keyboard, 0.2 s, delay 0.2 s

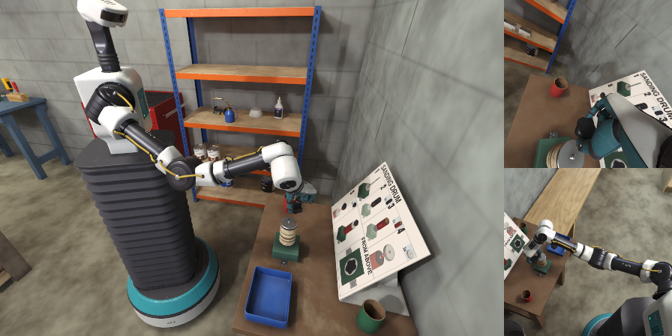R 146 539 600, -1 100 0, 68 0 74, 23, tips 15 21 124, 15 73 125, 6 45 63, -11 43 56, -22 42 51. Base. Camera 717, 0 54 84, 100 1 0

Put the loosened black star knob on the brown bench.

> d10 f17 w15 e8 x15
